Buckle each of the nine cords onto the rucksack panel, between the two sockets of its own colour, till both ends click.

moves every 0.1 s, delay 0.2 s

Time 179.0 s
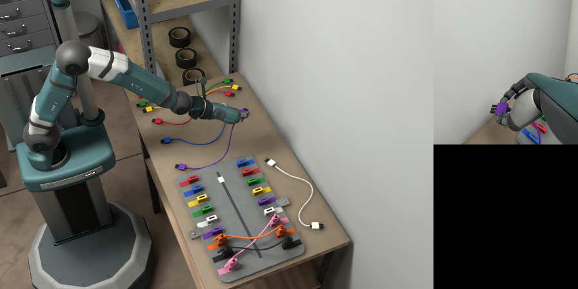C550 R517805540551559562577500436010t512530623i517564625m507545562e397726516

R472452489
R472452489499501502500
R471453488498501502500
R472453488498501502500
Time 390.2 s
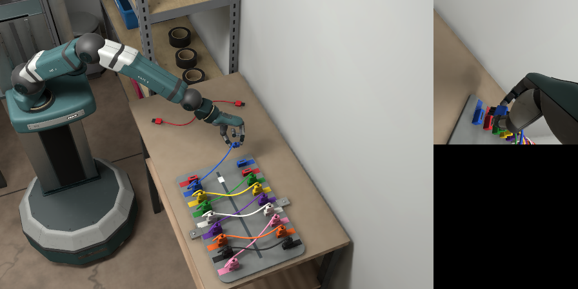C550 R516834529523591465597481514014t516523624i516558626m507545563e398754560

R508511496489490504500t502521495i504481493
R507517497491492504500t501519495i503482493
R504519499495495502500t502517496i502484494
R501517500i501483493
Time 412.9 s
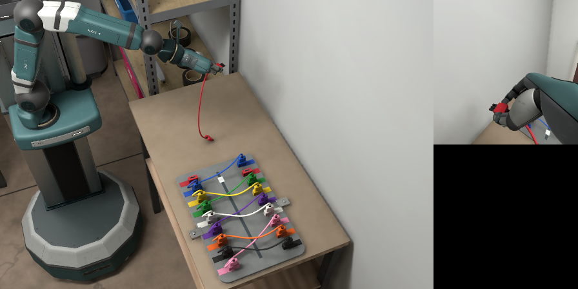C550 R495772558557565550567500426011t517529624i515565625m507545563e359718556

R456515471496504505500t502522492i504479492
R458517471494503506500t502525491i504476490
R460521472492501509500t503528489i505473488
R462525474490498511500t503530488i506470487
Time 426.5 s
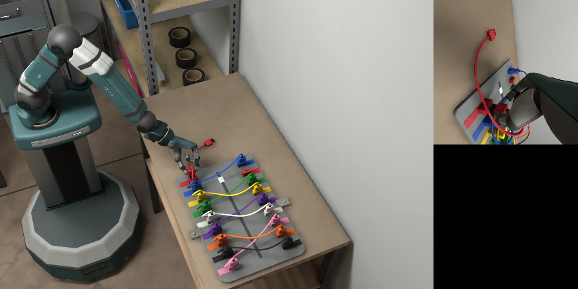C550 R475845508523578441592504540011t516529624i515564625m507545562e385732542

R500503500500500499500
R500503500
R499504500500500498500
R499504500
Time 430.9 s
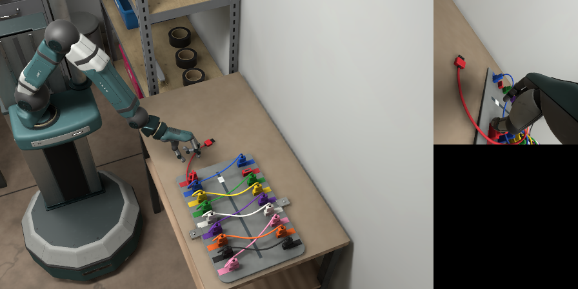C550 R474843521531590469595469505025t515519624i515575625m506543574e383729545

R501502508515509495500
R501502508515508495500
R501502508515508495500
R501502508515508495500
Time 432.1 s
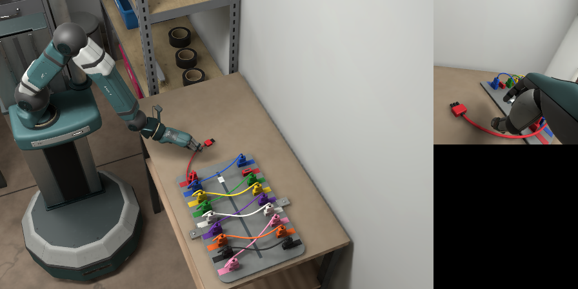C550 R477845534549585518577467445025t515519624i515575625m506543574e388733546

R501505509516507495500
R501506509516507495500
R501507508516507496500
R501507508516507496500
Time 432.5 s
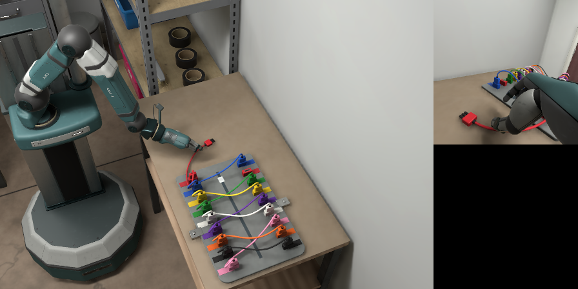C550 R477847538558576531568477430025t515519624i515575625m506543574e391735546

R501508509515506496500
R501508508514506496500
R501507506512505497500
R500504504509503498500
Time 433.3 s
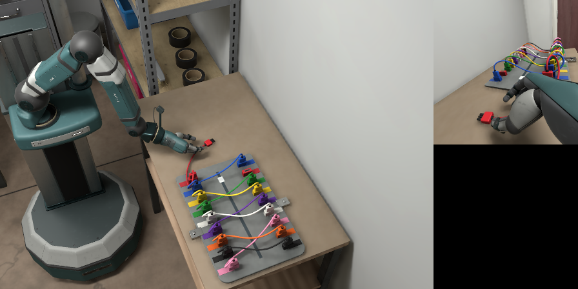C550 R479851544570555546555500416025t515519624i515575625m506543574e398741547

R500500500500500500500
hold
R503504503499499500500
R508508507499498501500
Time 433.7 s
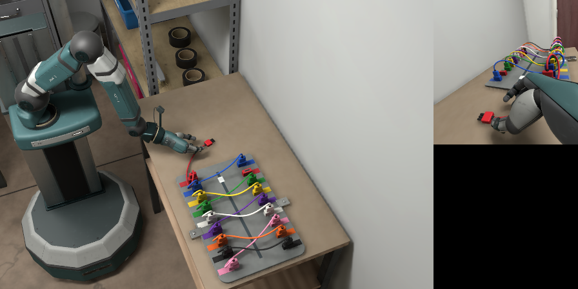C550 R479851544570555546555500416025t515519624i515575625m506543574e398741547

R514512511500497501500
R518514513500497500500
R516513512500497500500
R512509509
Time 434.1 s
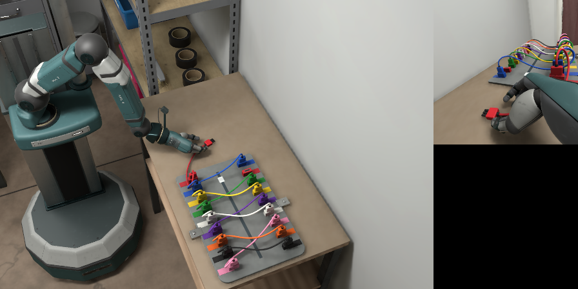C550 R483855548568556548557500418025t515519624i515575625m506543574e401744548

R507505505500499500500
hold
hold
Rt500506499i501494499m500500499
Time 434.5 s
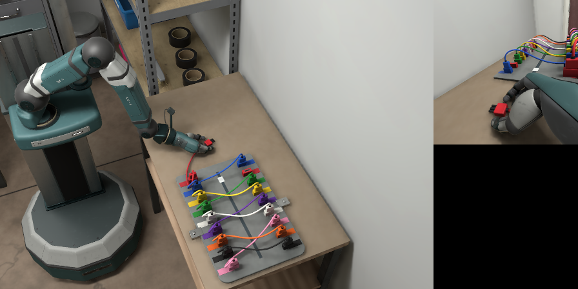C550 R488859551567556549560500420025t516519624i515574625m506543574e405749550

Rt501518497i502483497m500500497
Rt502529492i504472492
Rt502531489i504472489m500500497
Rt502524492i503478492m500500497
Rt501515496i501485496m500500497
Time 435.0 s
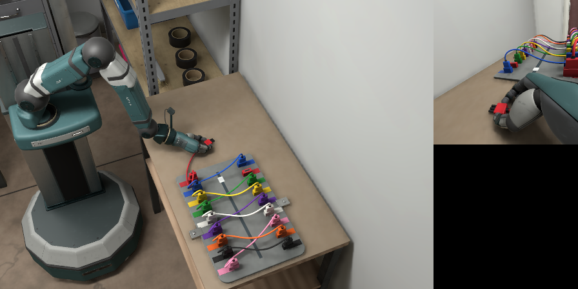C550 R488859551567556549560500420010t516529623i517565624m506543572e405749550

Rt501509498i499490498m500500497
Rm500500497
Rm500500497
Rt501513497i501486496m500500497
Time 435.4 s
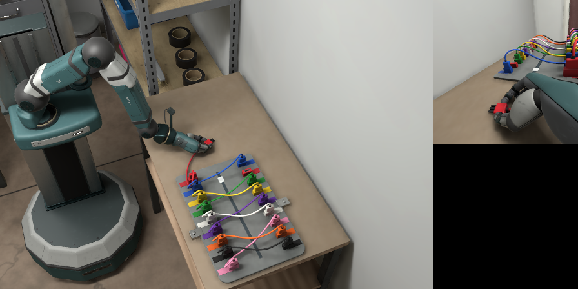C550 R488859551567556549560500420010t516530623i517565625m506543568e405749550

hold
R500497500499500500500m500501498
R500488500498499501500
R501475499497499501500
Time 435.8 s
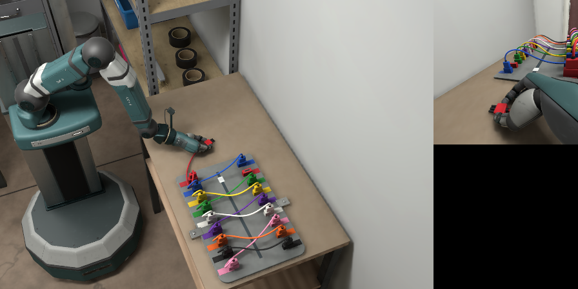C550 R488859551567556549560500420010t516529624i515565625m506544565e405749550

R502463498496498501500
R503456497493497502500
R505456496489495503500
R508461494486493504500
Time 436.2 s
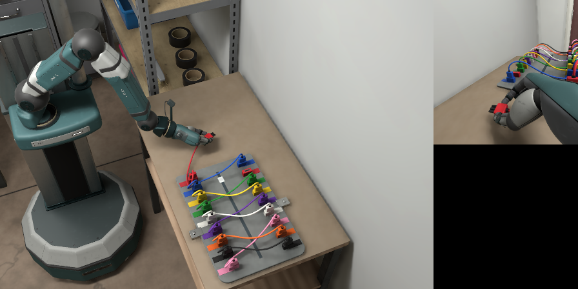C550 R488847550565560548562496421011t516529624i515565625m506544564e399742550

R510468493484492504500
R509475493484492504500
R509478493484492504500
R510480493484491504500
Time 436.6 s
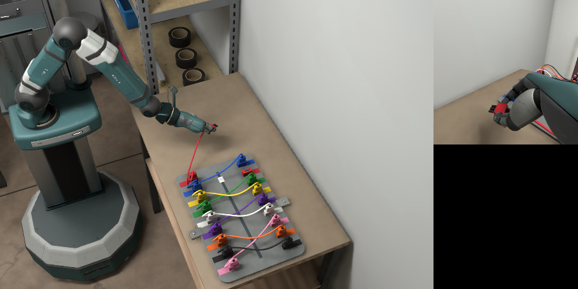C550 R491832547556573540570484430011t516529624i515565625m506544564e387732551

R510481493484491504500
R510481492484491504500
R509482492485491505500
R509483492485491505500
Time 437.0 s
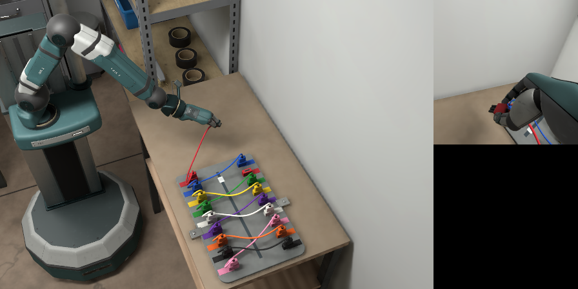C550 R495824544547584527579474445011t516529624i515565625m506544564e383729551

R510484492485491504500
R511486491485491504500
R512489490485491504500
R513492490485490504500
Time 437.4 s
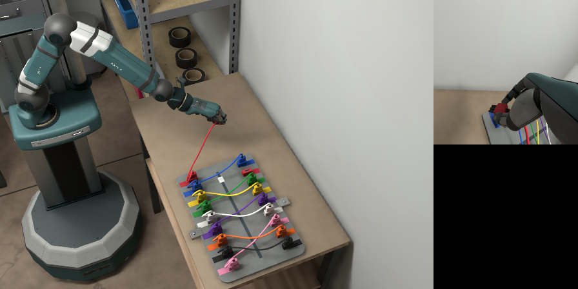C550 R499817540538592513588469463011t516529624i515565625m506544564e381728550

R514495489485490505500
R514497488485490505500t501514496m500501499
R515499487485490504500
R515501486486490504500t501516495i503485495
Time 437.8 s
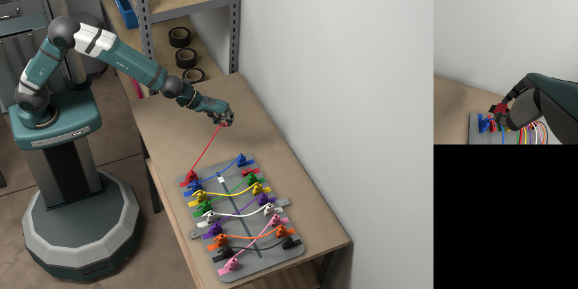C550 R505814535530595496594470484011t516529624i515565625m506544564e384730549

R515502486486490505500t501519494i503481494
R515502486486490505500t502522492i504478492
R516502485486490504500t502526491i504475490
R516503485486489504500t503529489i505472488
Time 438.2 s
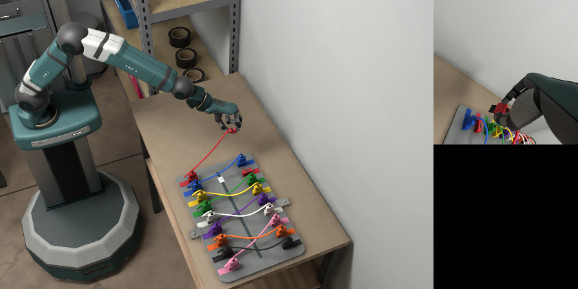C550 R511815528525595480597476505011t515529624i515564625m506545563e390734548

R515503486486489505500t503530488i505471487
R515505486486489505500
R515509486486489505500
R514517487487490504500
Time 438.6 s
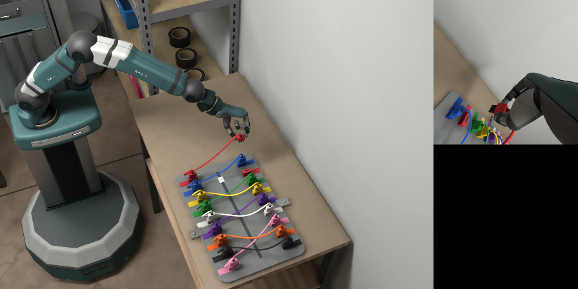C550 R518816521522590464596486524010t515530624i515564624m506545563e397740546

R510531489490492503500
R506543493494495502500
R503545497t503526490i505474490
R501540499499499500500t501519494i503481494m500500499
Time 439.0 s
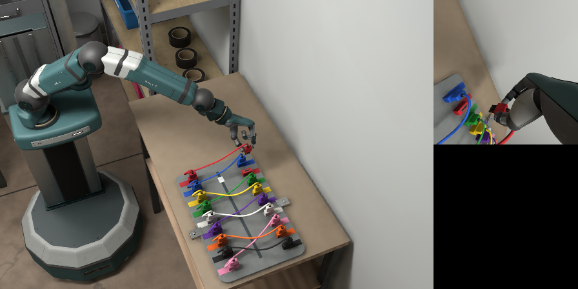C550 R523826516523585452592497539010t515530624i515564624m506545563e404748543

R499530500t501512496i502487496
R499520500
R500509500
Rt501515496i502485496m500500501
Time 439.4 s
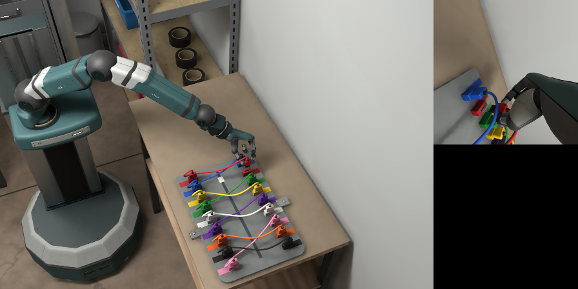C550 R524842515523584451592498540011t515529624i515565625m506545562e409756542

hold
hold
hold
R499501501
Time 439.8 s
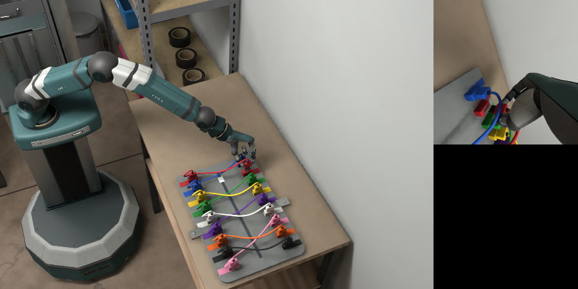C550 R524843515523584451592498540011t515529624i516565625m506545563e409757542

R499502501499499500500
R499502501498498499500
R500503501498498499500
R500502500
R500502500
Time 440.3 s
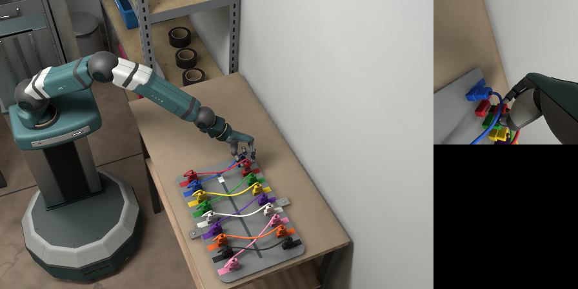C550 R523844515524583450591498541011t515529624i515565625m506545563e409757542

R500503500
R500504500
R500503499
R499503499
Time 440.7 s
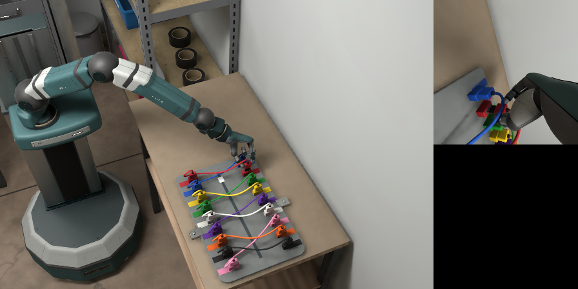C550 R524845516525583450591498542011t515529624i515565625m506545563e410757542

R499503500500500499500
R499503500
R499504500500500499500
R500505500500500499500t502518495i503482494
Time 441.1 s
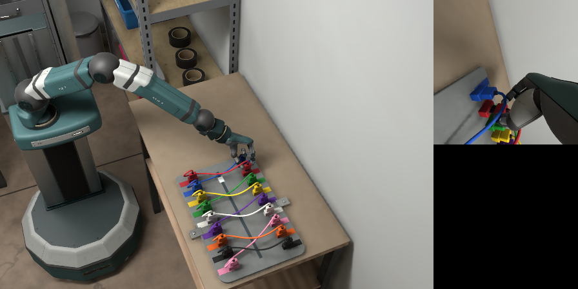C550 R523846515525583449591498542011t515529624i515565625m506545563e410758542

Rt502522493i503479492
Rt503525492i504476491
Rt504528490i505473489
Rt504531488i505471487
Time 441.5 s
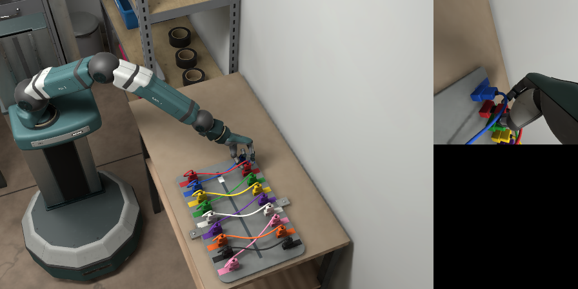C550 R523847516527582449591496542011t514529624i515564625m506545563e410758542

R500504500500500500500t505532487i506469486
R499506500500500499500
R499508500500501498500
R499510500
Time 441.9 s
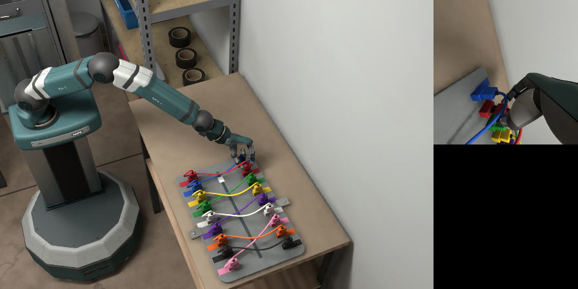C550 R523846515527582449591496542010t514530624i516564625m506545563e410758542

R500512500501501499500
R500512500500501499500
R499512500500500498500
R500515499
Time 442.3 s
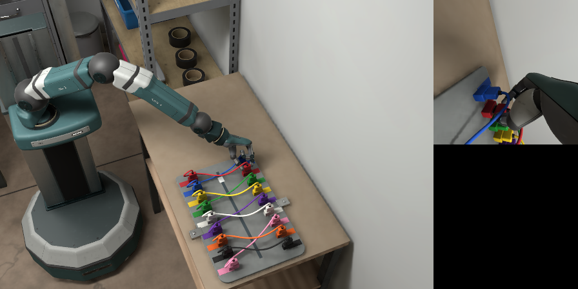C550 R523848515529581449591493541010t514530624i515564625m506545563e410758542

R500516499500500500500
R501517499501500500500
R501519499501500500500
hold
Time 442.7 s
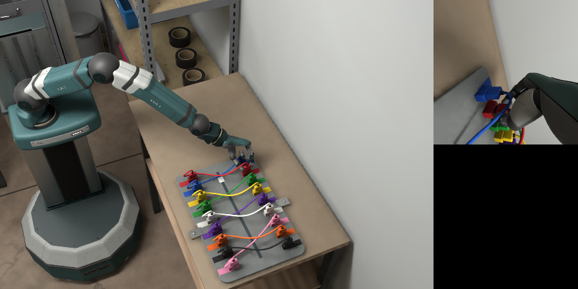C550 R523849515532580449591490541010t513531624i515565625m506545563e410758542

hold
hold
hold
hold
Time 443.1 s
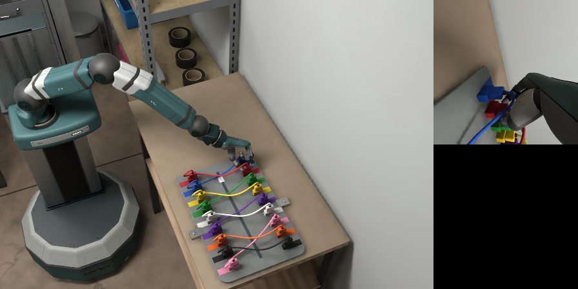C550 R523850515532580449591489540009t513531623i515565625m506545563e410759542

R501509500t506531487i506468486
R501504500t505525491i505474490m500499502
R501502500t503507498i502491497m500497504
R501502500t502492501i499506500m500497508
R500502501t500488501i496509500m500499508
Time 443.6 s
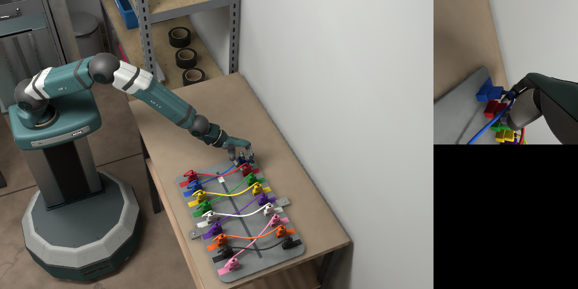C550 R523849515532580449591489540009t515531624i519565626m506545564e410758542

R500499501500500500500t500487501i498509500m500500506
R499490502t500492500m500501504
R498479504t500498500i500501500
R496469505500499500500i500499500
